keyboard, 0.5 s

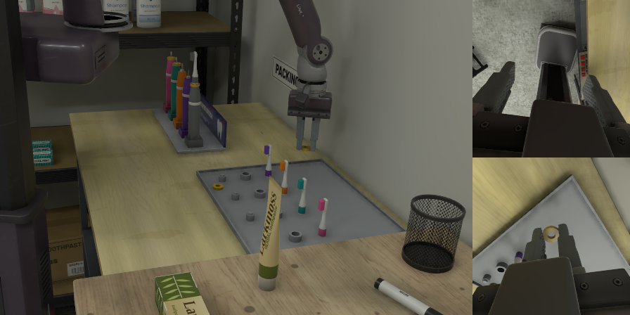R 186 480 1233, 1 100 0, 99 -1 -16, 21. L -538 222 1412, 0 100 0, 100 0 -5, 94. Base. Camera 549, 2 39 92, 100 -5 0

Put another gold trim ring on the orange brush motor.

R> a68 r61 w52 e15 x21
